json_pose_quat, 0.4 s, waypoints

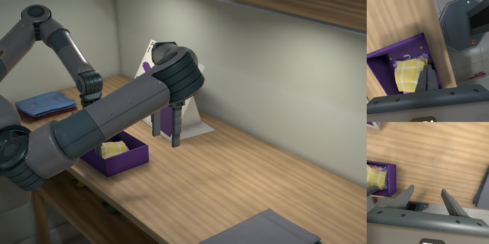R 543 -162 977, -5 0 -100, 0 -100 0, 90. L 451 121 839, 1 0 -100, -98 19 -1, 2. Base. Camera -372 -1507 1754, 54 74 -41, 80 -60 -3
{"right": {"position": [0.543, -0.162, 0.977], "rotation": [0.002, 1.000, 0.001, -0.027], "gripper": 0.090}, "left": {"position": [0.451, 0.121, 0.839], "rotation": [0.003, -0.637, 0.771, -0.002], "gripper": 0.002}, "base": [0.000, 0.000, 0.000]}

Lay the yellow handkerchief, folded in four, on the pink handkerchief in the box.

{"left": {"position": [0.453, 0.120, 0.840], "gripper": 0.020}}
